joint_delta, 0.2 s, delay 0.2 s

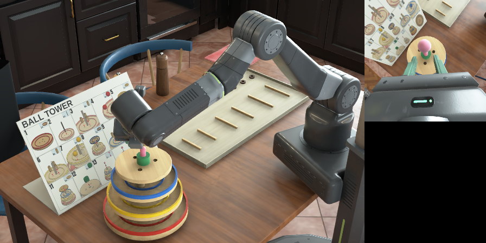R joints -101 57 47 -26 99 132, 94 618 277, 51 -28 -82, -48 -88 0, 44. Torso joints 478. Base. Camera -1066 1063 1152, 75 -37 -55, -44 -90 -1

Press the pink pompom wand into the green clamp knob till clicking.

R475518340491639456500 B500500500
